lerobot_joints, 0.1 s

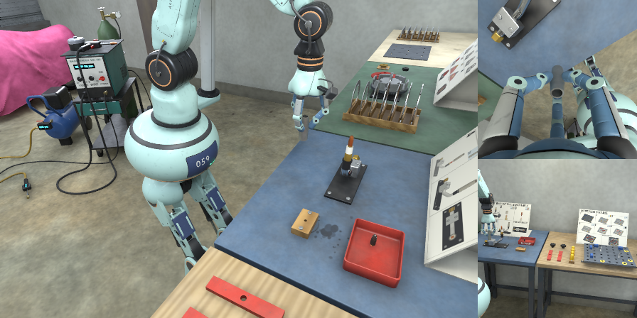R joints -12 9 117 -3 47 161, 387 79 155, 0 -1 -100, -85 -53 0, 18, tips 0 -17 146, 14 8 146, -15 9 146. Torso joints 281. Base. Camera 701 -571 518, -54 64 -55, 78 62 -4
{"j1.pos": -11.8, "j2.pos": 9.0, "j3.pos": 117.1, "j4.pos": -2.8, "j5.pos": 46.6, "j6.pos": 161.4, "grip.pos": 12, "thumb_x.pos": 0.0, "thumb_y.pos": -16.6, "thumb_z.pos": 146.2, "index_x.pos": 14.4, "index_y.pos": 8.1, "index_z.pos": 146.4, "middle_x.pos": -15.0, "middle_y.pos": 8.7, "middle_z.pos": 146.2, "t1.pos": 281.4, "forward.pos": 0.0, "left.pos": 0.0, "turn_left.pos": 0.0}

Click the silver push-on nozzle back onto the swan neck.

{"j1.pos": -11.3, "j2.pos": 6.5, "j3.pos": 111.0, "j4.pos": -2.4, "j5.pos": 55.5, "j6.pos": 160.4, "grip.pos": 2, "thumb_x.pos": 0.0, "thumb_y.pos": -2.5, "thumb_z.pos": 139.2, "index_x.pos": -5.5, "index_y.pos": -3.0, "index_z.pos": 134.3, "middle_x.pos": 3.9, "middle_y.pos": -2.5, "middle_z.pos": 135.0, "t1.pos": 281.4, "forward.pos": -0.1, "left.pos": 0.0, "turn_left.pos": 0.0}
